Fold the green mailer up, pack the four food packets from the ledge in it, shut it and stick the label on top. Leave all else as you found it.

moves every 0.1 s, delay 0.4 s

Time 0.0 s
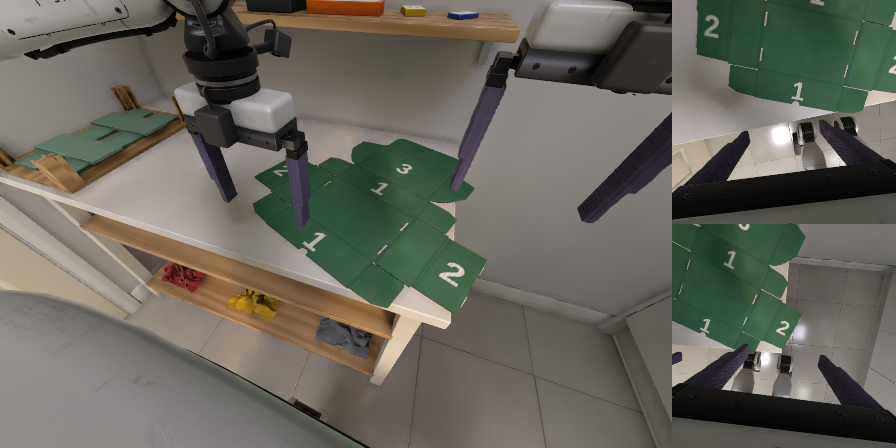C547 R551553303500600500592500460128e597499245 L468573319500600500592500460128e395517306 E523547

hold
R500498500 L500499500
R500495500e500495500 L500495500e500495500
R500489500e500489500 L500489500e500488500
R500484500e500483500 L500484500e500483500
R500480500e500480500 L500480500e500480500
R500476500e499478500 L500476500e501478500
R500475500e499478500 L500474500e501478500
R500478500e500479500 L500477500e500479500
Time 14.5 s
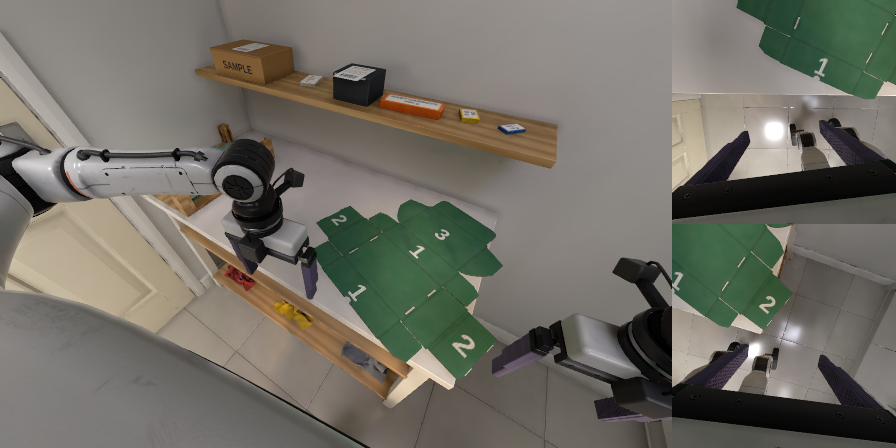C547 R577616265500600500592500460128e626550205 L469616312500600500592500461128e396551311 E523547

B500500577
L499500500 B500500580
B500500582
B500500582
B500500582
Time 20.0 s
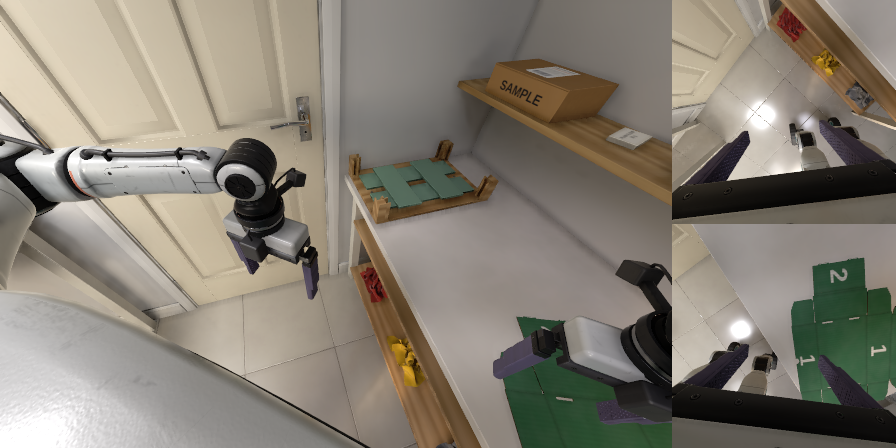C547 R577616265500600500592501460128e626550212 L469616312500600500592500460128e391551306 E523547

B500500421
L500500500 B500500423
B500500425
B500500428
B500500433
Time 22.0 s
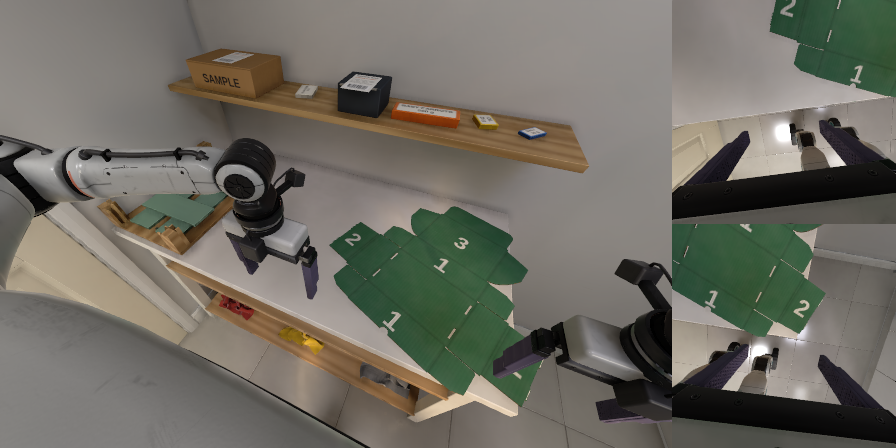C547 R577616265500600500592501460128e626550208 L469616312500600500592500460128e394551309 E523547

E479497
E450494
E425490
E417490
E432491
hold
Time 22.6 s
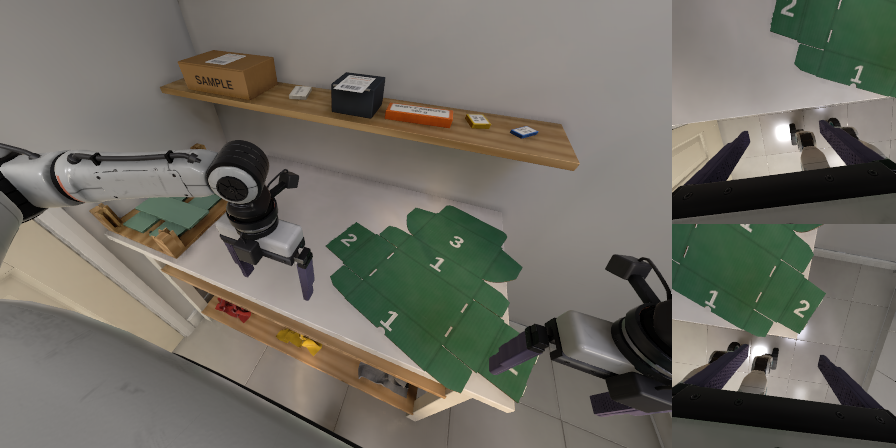C547 R575616268500600500594500465128e627551214 L465616310500600500594500465128e390551304 E521547

hold
hold
hold
hold
hold
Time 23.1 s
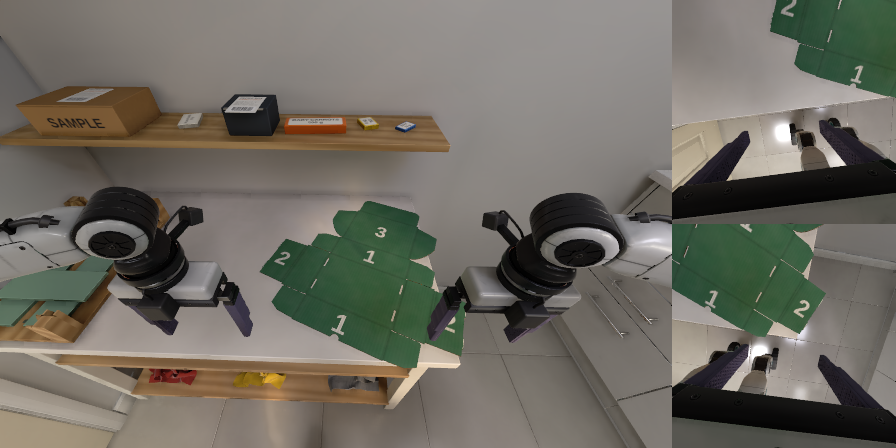C544 R556617292500600500600500499128e624552259 L439617294500600500600500499128e370552263 E501544

hold
B504500500
B516500500
B530500500
B540500500
B539500500
B527500500
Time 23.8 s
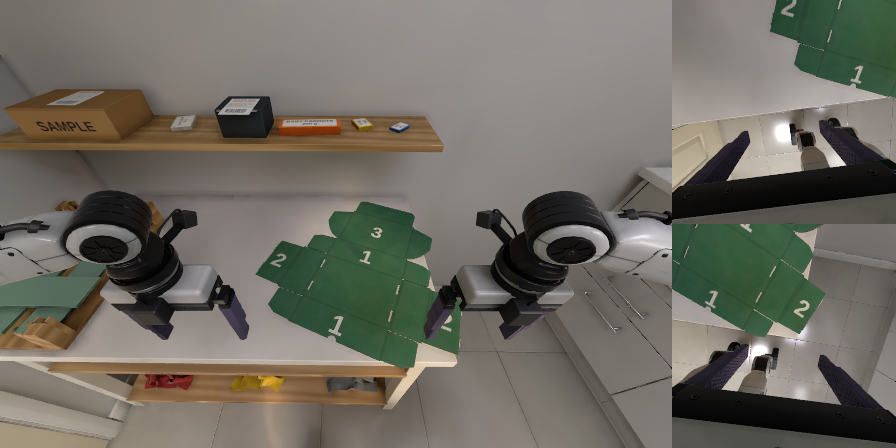C544 R556617293500600500600500500128e624552261 L438617294500600500600500500128e370552262 E500544

hold
hold
hold
hold
hold
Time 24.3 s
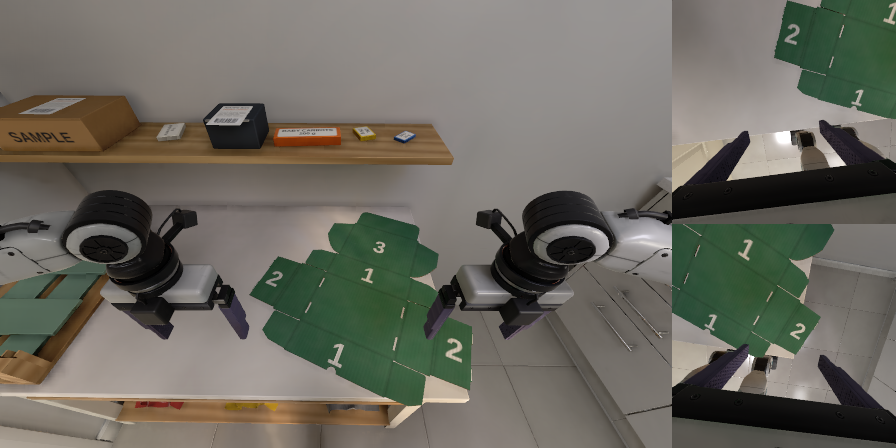C544 R556618293500600500600500500128e624551259 L438617293500600499600500500128e370552260 E500544

hold
hold
hold
R500503506501502500497 L505502508500501500500
R501506513502503500500 L512505518501503499491
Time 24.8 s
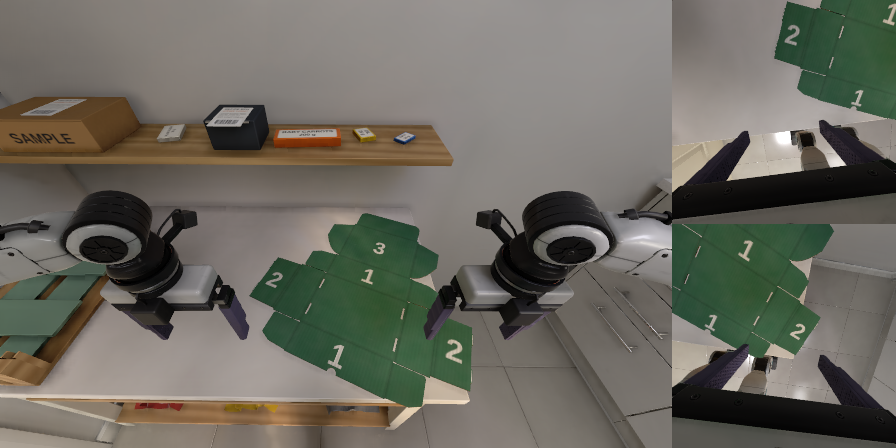C544 R556617293500600500600500500128e624552260 L438617293500600500600500500128e370552261 E500544

R501510522502506500500 L521509532502505499500
R501513529504508500480 L528511544503507499483
R501515535505509501500 L532512551504508498500
R502516537505510501491 L534513553504509498493
R502516537505510500500 L535513554504509498500e536506530
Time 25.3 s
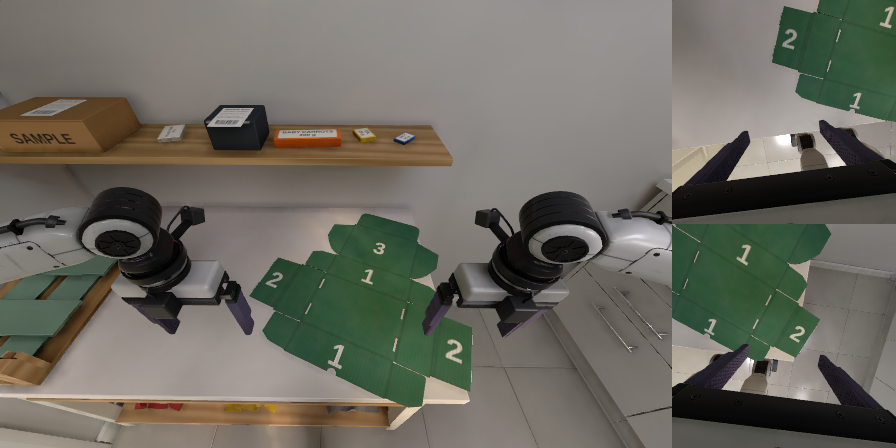C544 R556619296500600501600500497128e623552261 L440618297501600500600499498128e372553265 E500544

R502516537506510500491 L535513555505509498493e537504527
R502516536506510501500 L534513555505509497500e539505524
R502516535505510501495 L535513555505509497492
R501517531505509500500 L535513555505508498500
R501520524504507500500 L534515553505508498496
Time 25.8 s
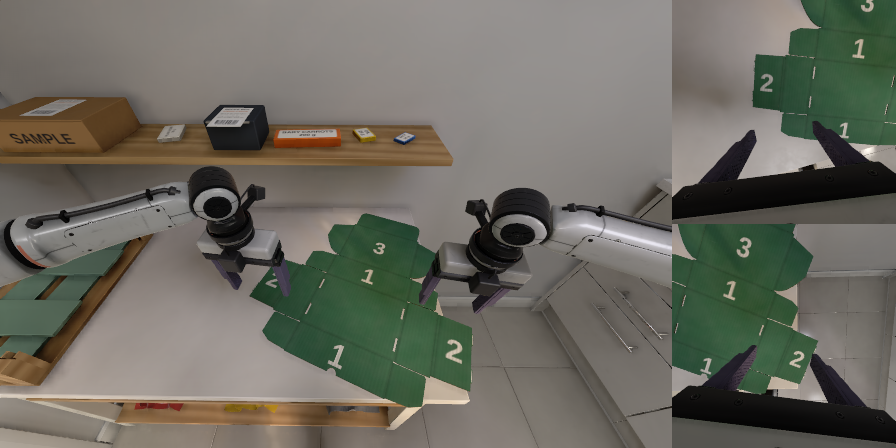C544 R557627314500600509598502480099e619557266 L458625324504600505598497483104e390558283 E500544

R501523514 L529519546505507498500
R500525506501501500500e495506503 L523524536504506498500
R500526502501501500500e496507501 L514530522503504499500
R500523501 L506534511
R500518499 L502529504
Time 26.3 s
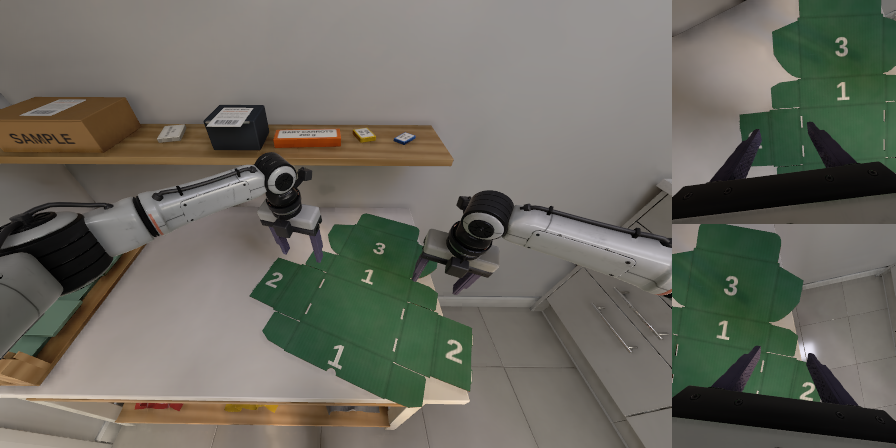C544 R557637332502599517593505463085e613562272 L477633354509599511594495467085e416561295 E500544

R500512500 L500519502
L500509501
L500503500
R500500500
hold
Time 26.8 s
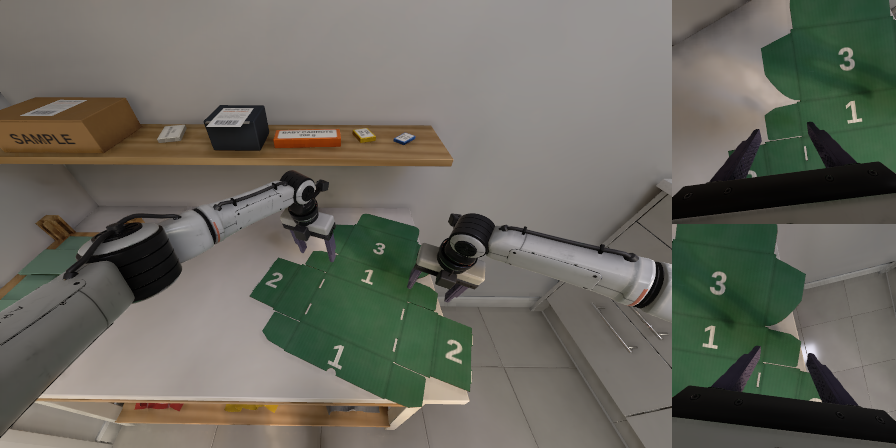C544 R558650333502598518592505462085e610566272 L483649364511599513592495461085e433567295 E500544

R500502500 L500502500
R499512498 L500512500
R497521497500501500500 L501521499500501500500
R496518499 L502518498
R495510502 L504509498
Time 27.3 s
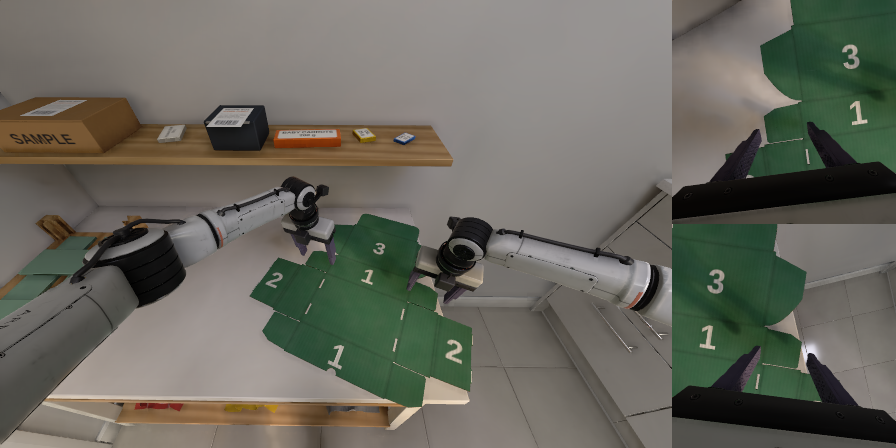C544 R558651333502598518592505462085e610567272 L483651364511598514592495461085e434569295 E500544

R494505503 L506506498
R492505504500499501497 L508506497
R492504504 L509505496499501498497
R495504502501500502500 L506505497
hold
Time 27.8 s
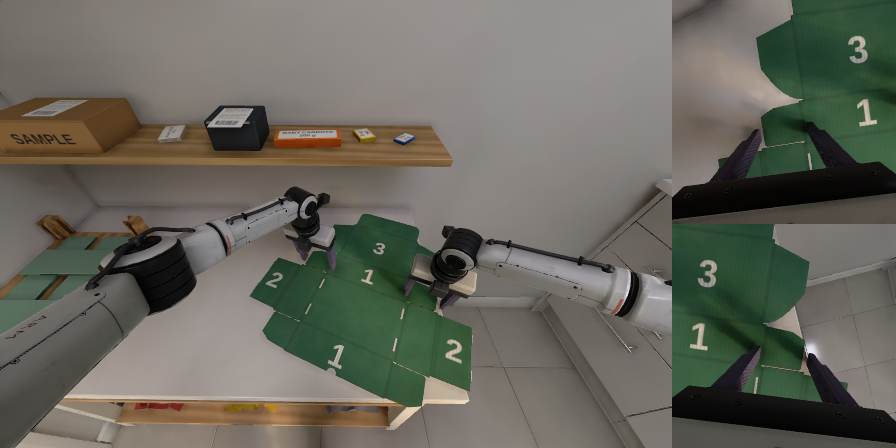C544 R557658333503598518592504461086e608570273 L484658365511598514592496460086e437572294 E500544

hold
hold
hold
R490501508499496503500 L494502495497496499500
R482498516497491503500 L483499493495492499500
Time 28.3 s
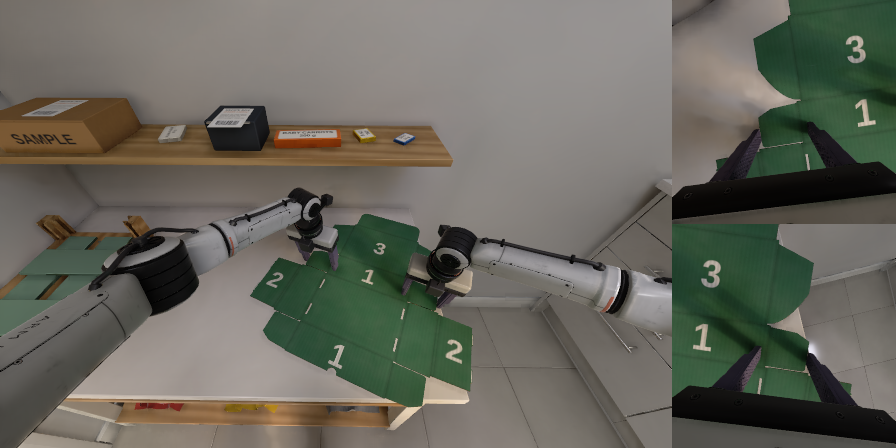C544 R555658334504598518592503461084e607571274 L485658364510598515591497460085e438572294 E500544

R473498525496487504500 L470499490494487500500e473497500
R467498530494484504500 L463499487493484500500e470496499
R463498532494482503500 L462500484492483500500e471498497
R462499530494482502500 L464500484492483500500
R467499524495486502500 L472500486493486500500
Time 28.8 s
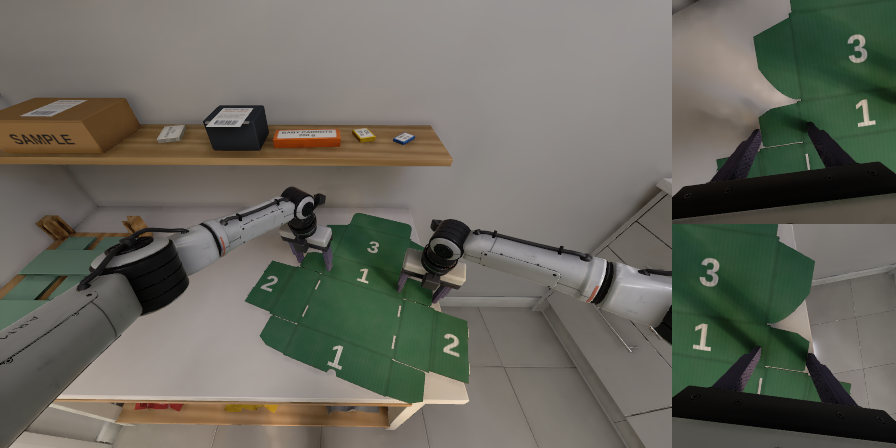C544 R551658338501599514595503469084e603571277 L479657362508599512595496468084e434572294 E500544

R474499516496490502500 L481499489495490499500
R484499509498494502500 L492499493497495499500
hold
hold
hold
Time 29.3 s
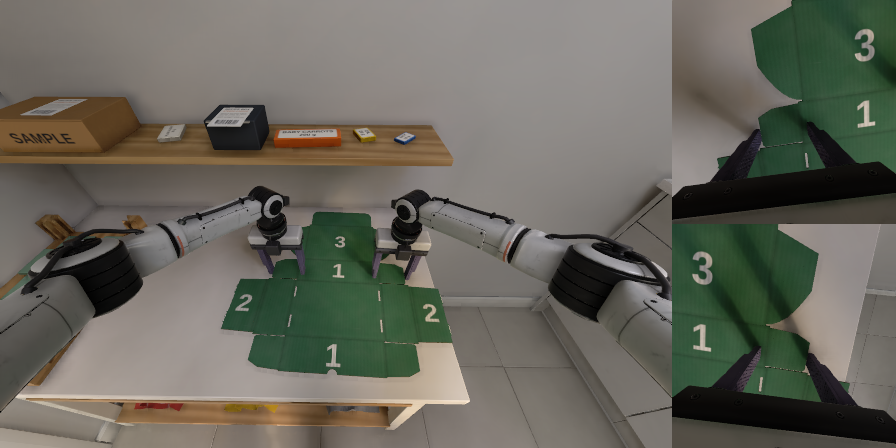C544 R536658352497600501600503496084e580571290 L459657355504600502600496497084e419571292 E500544

R496497499 L504497499
R495494499 L504495498
R495491499 L505491499
R494488500 L507488499
R491485500 L509486500
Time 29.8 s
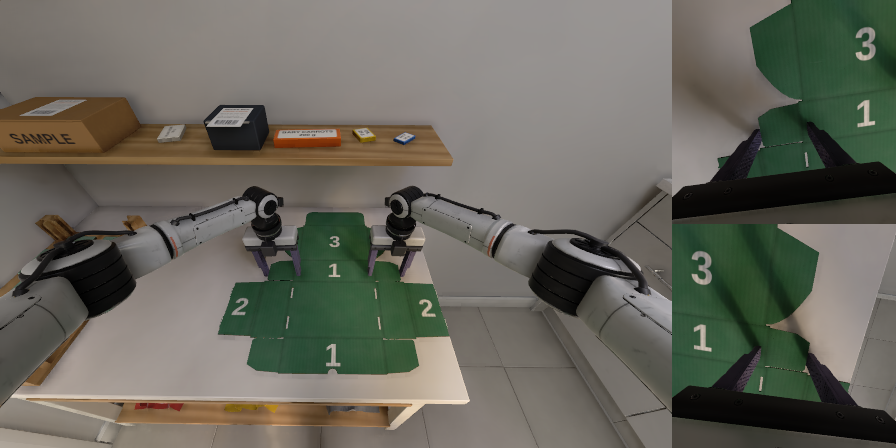C544 R534658354496600499600504499084e574571292 L457657354504600500600496500084e417571292 E500544

R489483500 L511484500
R486484500 L515483500
R482485500e497491503 L518485500
R478486500 L522487499
R474488500500499504487 L527488499500501496487
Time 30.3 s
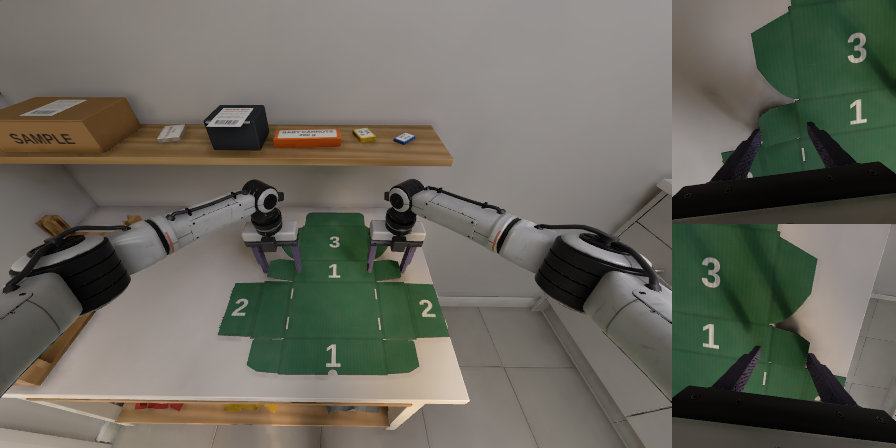C544 R533652353497600500600503499084e575569292 L458652354503600500600497500085e416569292 E500544

R470490499500499510500 L531489499499501489500
R476490500500500515471 L524489501499500485471
R479489500500500518500 L521489500500499482500
R480493500500500518486 L520494499501500482473
R481502500500500517500 L518502500500500483500e490510493
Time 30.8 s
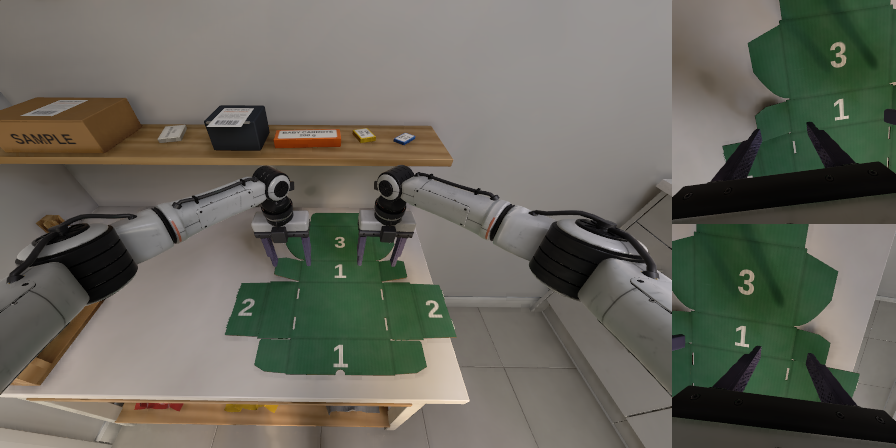C544 R523644353494600500600506500081e572565295 L468644353506600500600494499083e419566294 E500544

R483508501501500515496 L516509501500500485496
R487515501500500512500 L514515500500500488500
R489519500500500510500 L512519500500500490500
R490521500500500507500 L509520500500500493500
R493519500500500505500 L506519500500500495500
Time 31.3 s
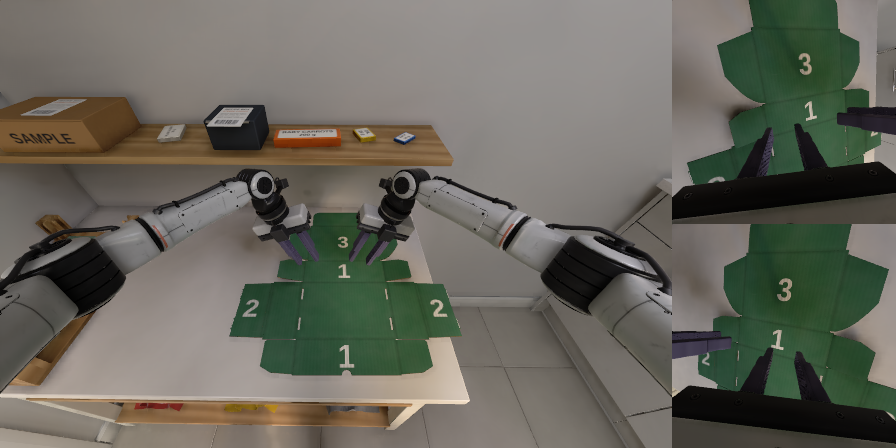C544 R512642353464593500593536500036e578569292 L479642354536593500593464499035e414570291 E500544

R495514500 L504514500
R499510500 L502509500
R499504500 L502505500
R500499500500500499504 L500500500500499501504
R503485500500500494500 L497485500500500506500
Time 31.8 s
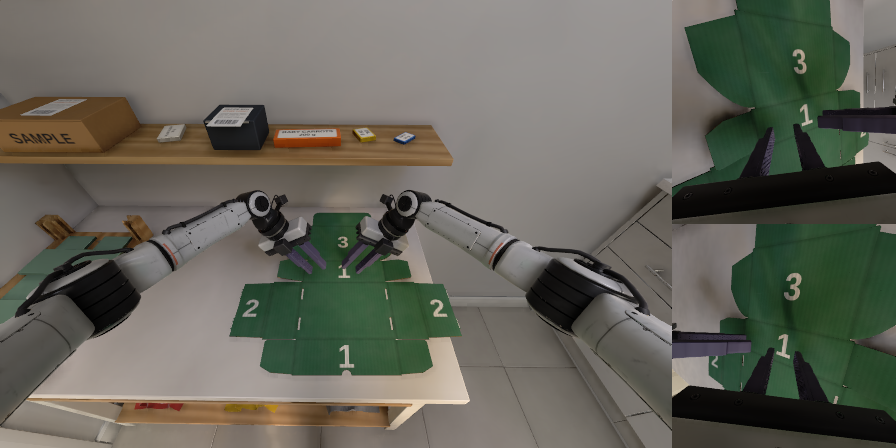C544 R507652353450587500587550500036e575577289 L483652353550587499587450499035e416577288 E500544

R507470500500500489514e508477509 L493470500500500511514
R513465500501500485500e506471512 L487465500500500515500
R518469499500500483509 L482469500500500517509
R515477497499500486500 L484477498500500514500
R512485493499500490513 L488485492500500510513
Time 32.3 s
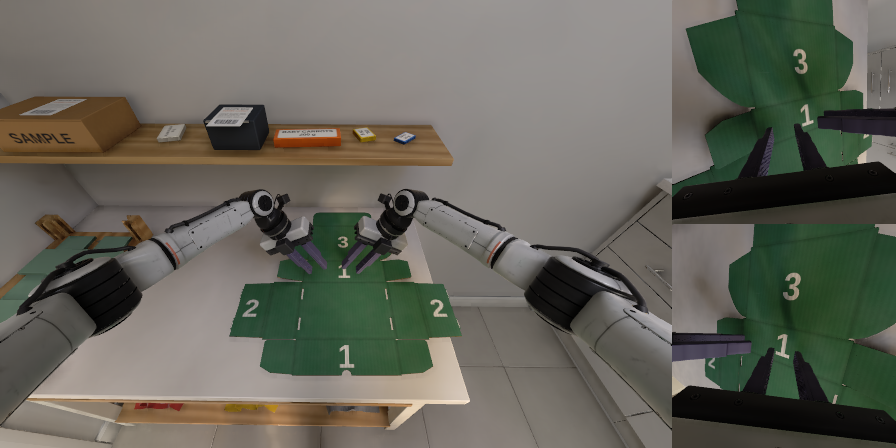C544 R507649353455589500589545500041e574576289 L483649353545589500589455499048e417577289 E500544

R515489481500500491500 L484489481499500509500
R522492468500500490507 L478492468499500510507e474490494
R526499456500500491500 L475498455500500509500
R527505447499500493504e539501482 L473505448500501507505
R525510444499500495500e538500480 L474510444499501505500
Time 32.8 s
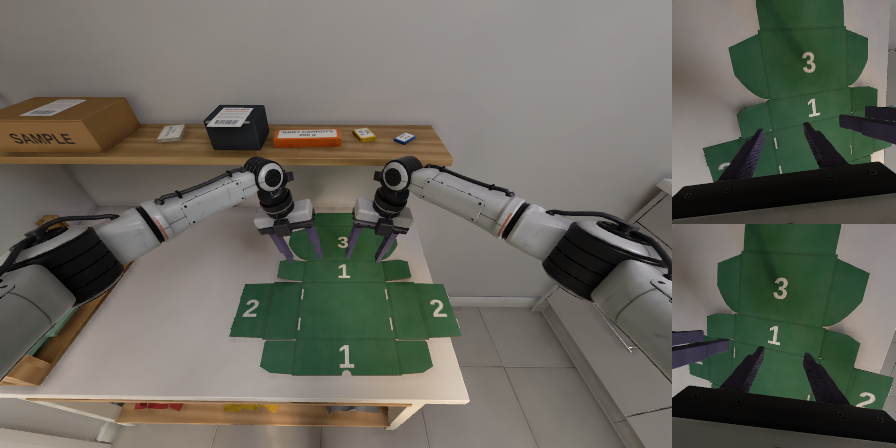C544 R515636351479598500598521499072e577564293 L475636351521598500598479500071e415566293 E500544

R523513444499500496500 L477513443499500504500
R519518444 L481517444
R514522446499500499500 L486522447498500501500
R509525455 L490525456
R506526468 L493526468
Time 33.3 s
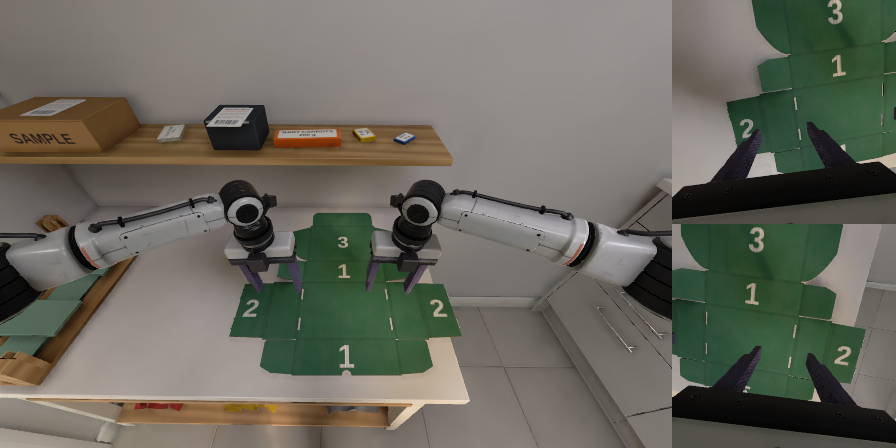C544 R529637325493600501600507499083e595563286 L461637325507600501600493499083e396564285 E500544

R504522482 L496522482
R502515493 L499516493
R501508498 L500509498
hold
hold
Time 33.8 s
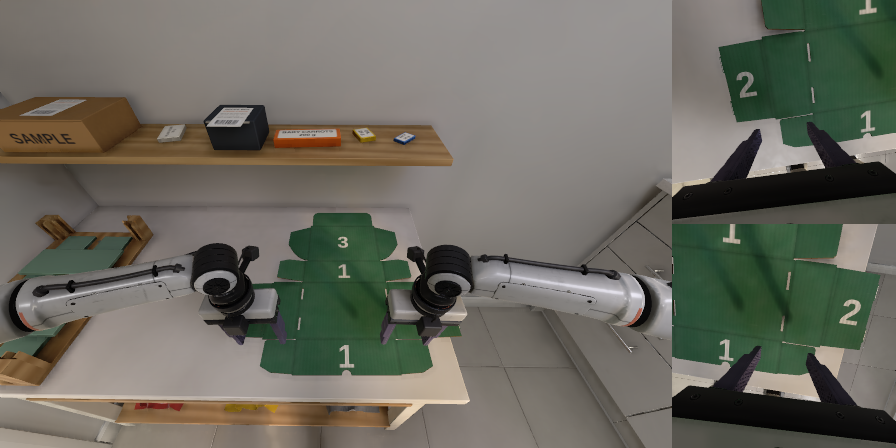C544 R535649301495600501600505499083e607569274 L455649302505600500600495500083e384569272 E500544

hold
R504496508 L505496507
R509493516500499500500 L511492515e511496513
R514490528 L517489526
R515488539 L519489537500499500500
R511490549e490489515 L514491547
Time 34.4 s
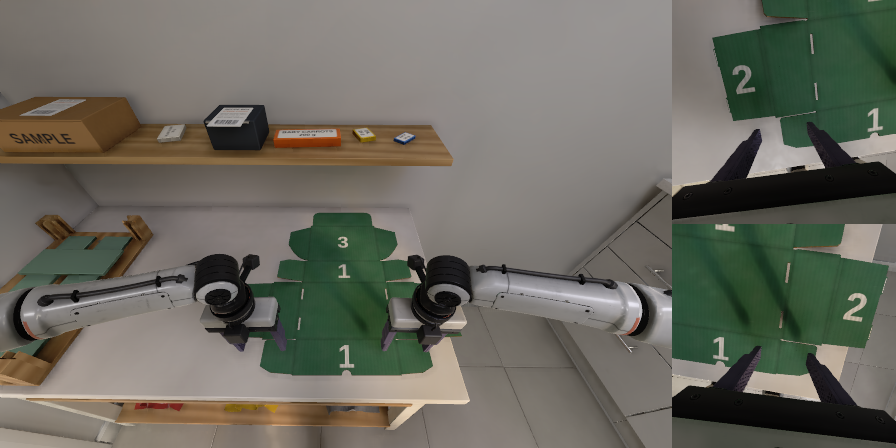C544 R536652300495600500600505499083e608570273 L455652301505600500600495500083e384571271 E500544

R506495554500499500500 L507494554
R503497557 L502497557
R501499557 L500499557
R500501554 L500502554e531495517
R499506548 L500505548e533495516
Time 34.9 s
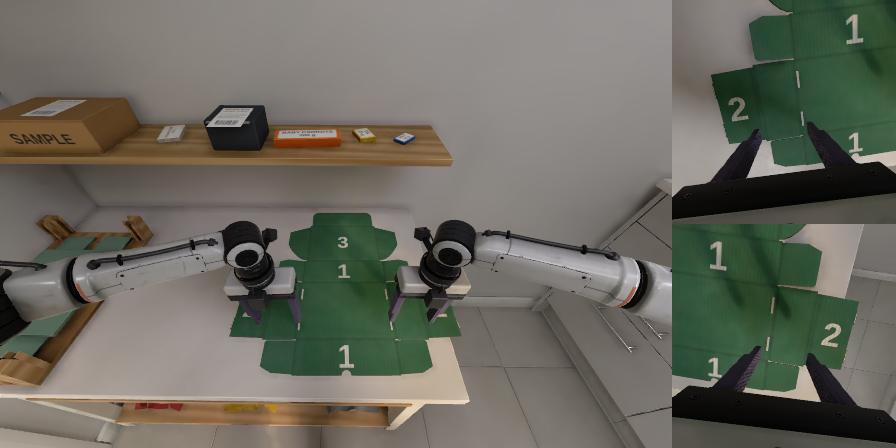C544 R542647318494600500600506500083e606566277 L462647317505600499600495501083e394570281 E500544

R499513535 L500512535
R499518520 L500519521
R499518509501500499500 L500519509
R498514503 L500514503
R497509500 L502508501
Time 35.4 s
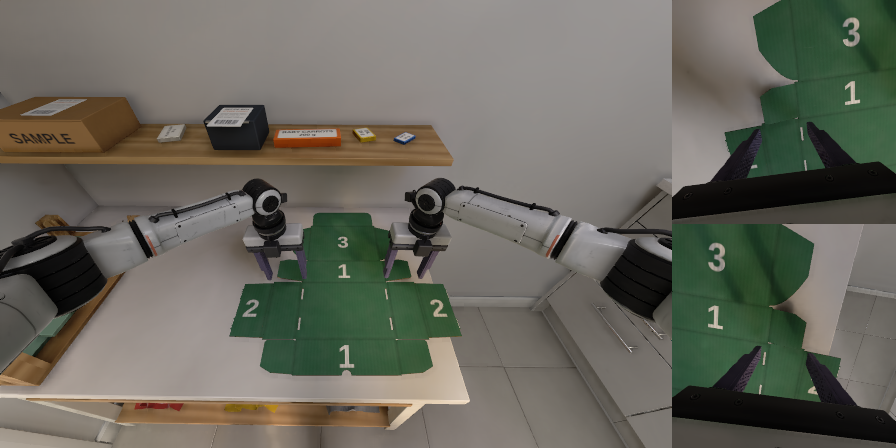C544 R543648347494600499600506501083e590565288 L463647347506600499600494501083e411567291 E500544

R496504500 L505503500
R494499500 L506500500
R493496500 L506497500
R493491500 L507491500
R490486500 L509486500
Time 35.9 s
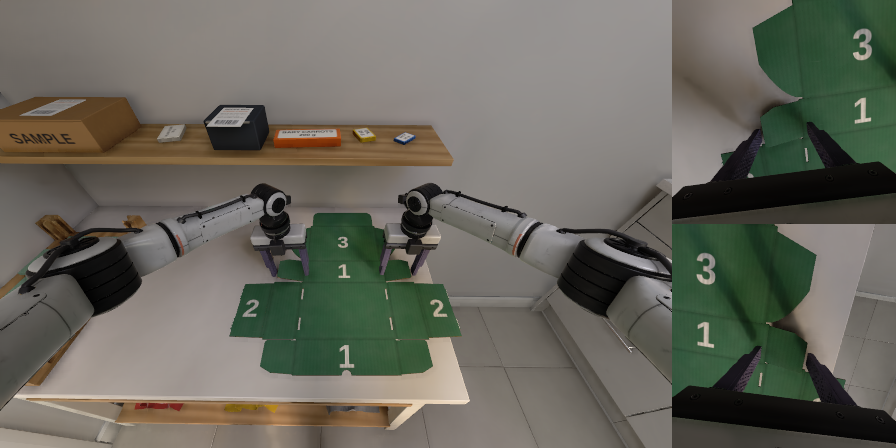C544 R542655353495600500600505501083e582569290 L464655352506600499600494500083e419570292 E500544

R487485500 L512485500
R485486499 L515485500
R481486499 L519486500
R478487499500500503488 L522486500500500498488
R478487499500500508500 L523486500500500492500
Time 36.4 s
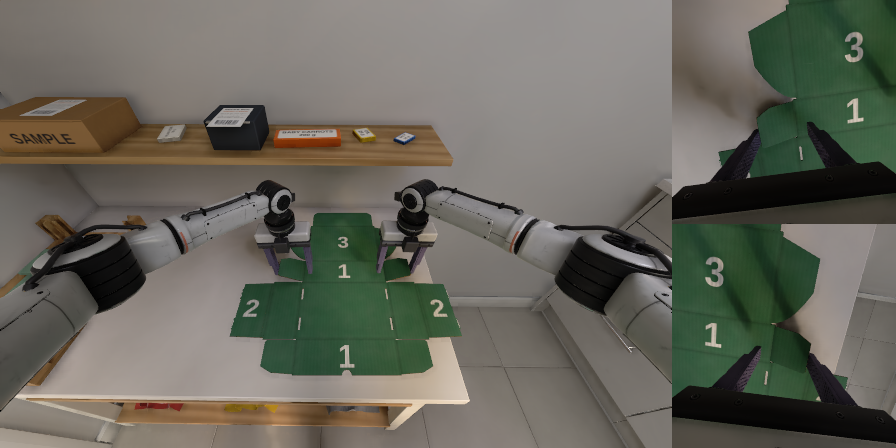C544 R539652353496600500600504500084e581568291 L467652352505600500600495501084e420569293 E500544

R478486499499500514471e508498498 L522486500500500486470
R479489500499500517500 L521489500500500483500
R479493501500500518486 L521493501501500482479
R481501500500500516500 L519501500501500484500
R484508500500500514495 L516508500500500486496e495511494
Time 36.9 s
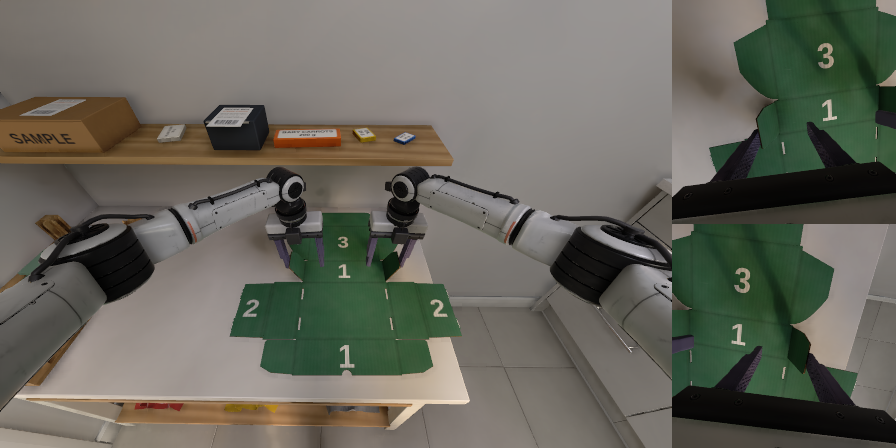C544 R529644353491600500600509501072e579565292 L476644352509600500600491501083e423567295 E500544

R486516500500500512500 L514516500500500488500
R489520500500500510500 L511520501500500490500
R491521499500500508500 L509521500500500492500
R494519500500500505500 L506519500500500495500
R496515500500500502500 L504515499
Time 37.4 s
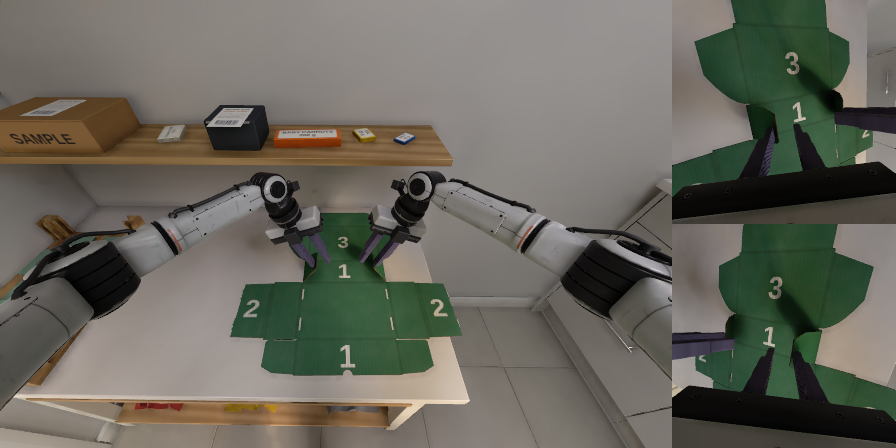C544 R519642353462592500592538500035e583570289 L487642352538592500592462500036e418572291 E500544

R497510500 L502510500
R499505500 L501505500
R499502500500500499504 L501502500500500501504
R502488500500500494500 L498489500500500505500
R506473500500500489515 L494474500500500511514
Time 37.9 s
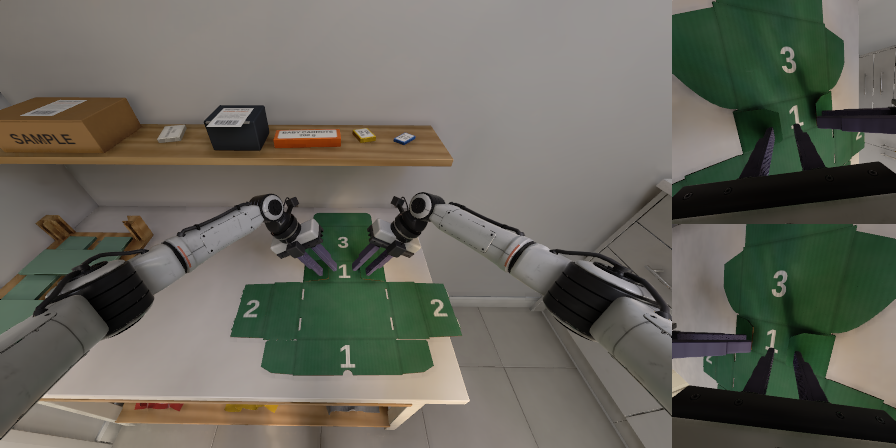C544 R514652353450587499587550500036e580577287 L491652352550587500587450500036e421578289 E500544

R513465501500500485500 L487465500500500515500
R517468499500500484508e503471511 L483467499500500517509
R515476497500500487500 L484477497499500514500
R513484493500500490513 L488485493499500510512
R516490481499500490500 L485489481500500509500e484489500
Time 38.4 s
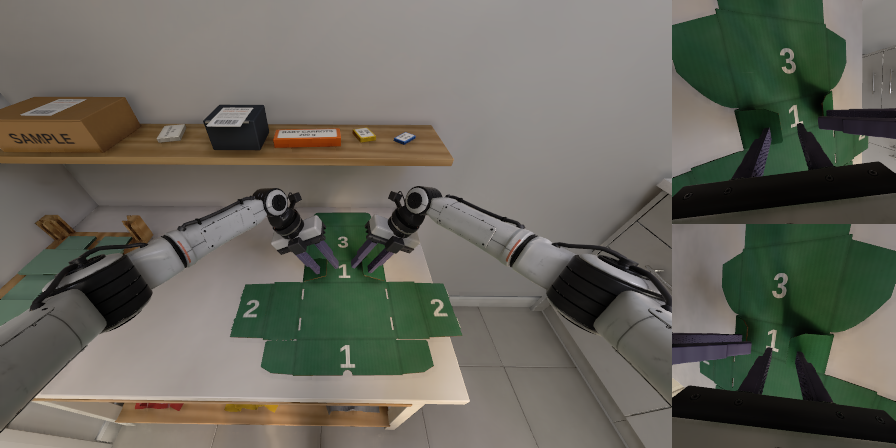C544 R515647353458591500591542500051e581573288 L490647352542591500591458500050e420575290 E500544

R522492468500500490507 L479492468500500510507e473491495
R526499456500500492500 L474499455499500509500e466498489
R526504452499499494500 L475504451499500506500e464502485
R516505468499499496500 L484504468499500503500
R505502489 L495502488
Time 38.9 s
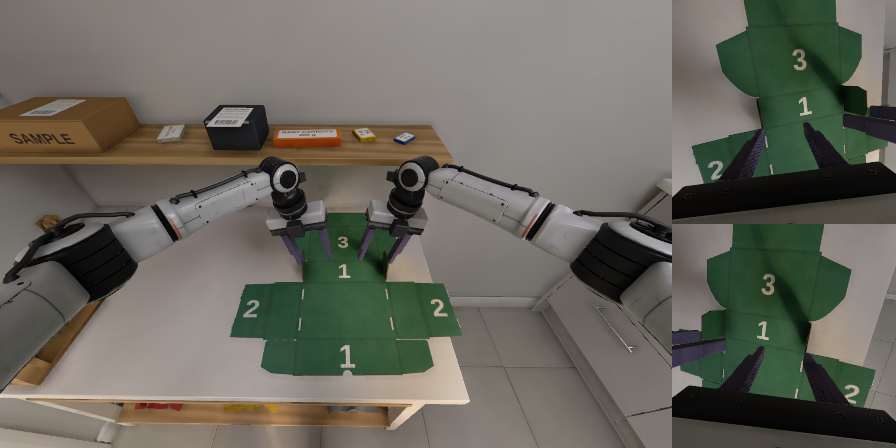C544 R524635348481598500598519500072e585562291 L482635348519598501598481500071e417565294 E500544

hold
hold
hold
hold
R510506476500500498505 L490505477500500502505
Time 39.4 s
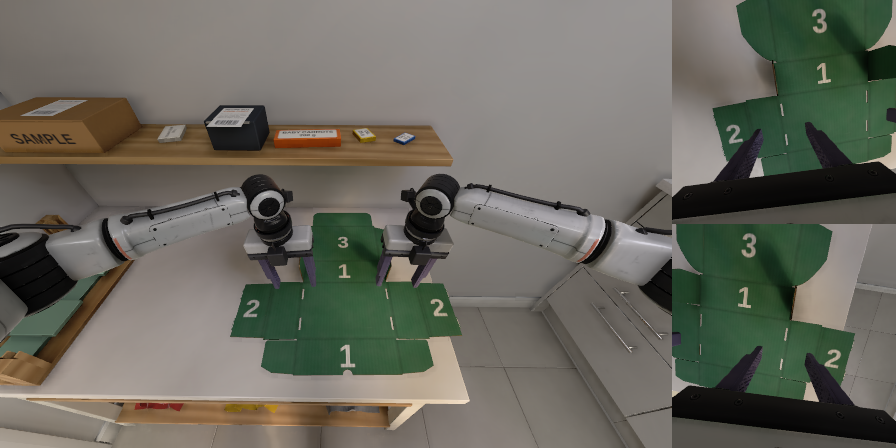C544 R534635331491600501600509501079e599562284 L472635331509600501600491501078e403565289 E500544

R519512453500500497500 L481511453500500504506
R520516444500500498500 L481517443
R515520447 L486521446500500501500
R511525457499500499500e517506480 L490525457
R507526468e510506486 L494526468
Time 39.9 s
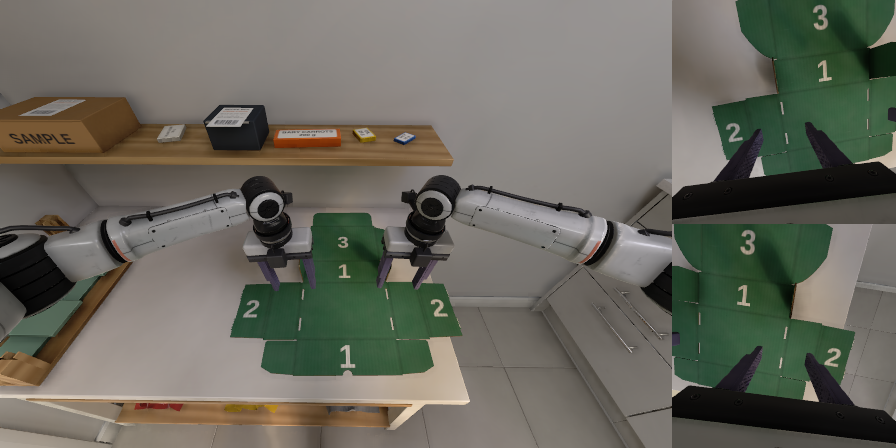C544 R535637327492600500600508501079e601562282 L470636326508600500600492501078e401565287 E500544

R503522482 L497522482
R502515493 L498515493
R501508499 L500508499
L500503500
hold
